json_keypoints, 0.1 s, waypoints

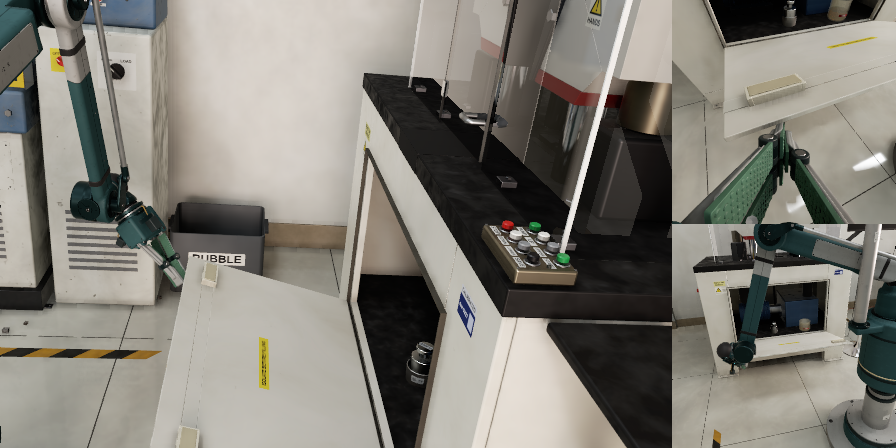R 372 734 93, 61 -26 -74, -39 -92 0, 0. Camera 547 -932 1035, 14 90 -41, 99 -10 10
{"arm": {"points": [298.8, 765.8, 181.8, 376.4, 743.6, 92.5, 368.6, 725.1, 92.6]}}

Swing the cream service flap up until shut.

{"arm": {"points": [322.9, 764.6, 233.3, 402.1, 741.7, 145.5, 394.2, 723.0, 145.5]}}
